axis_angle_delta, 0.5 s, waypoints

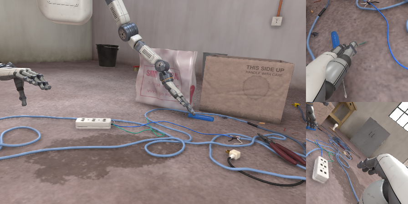R 422 -61 121, 29 53 -80, 28 75 60, 96, tips 15 -12 123, 21 106 124, 4 106 125, -13 107 122, -28 104 102. L 331 487 26, 18 -28 -94, -49 -86 16, 30, tips 55 -104 74, 27 -143 97, 5 -154 101, -18 -146 97, -40 -123 85. Camera 1246 157 329, -93 25 -26, 24 97 7

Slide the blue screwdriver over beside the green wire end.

right position: 0.0 0.0 0.0; thumb: 0.0 0.0 0.0; ring: 0.0 0.0 0.0
left position: 0.0 -0.2 -0.4; rotation: -0.44 0.85 -0.28 0.2; gripper: 2.9; thumb: 0.1 0.0 0.0; index: 0.0 0.0 0.0; middle: -0.2 0.1 0.1; ring: 0.2 0.1 0.1; little: 0.0 0.0 0.0
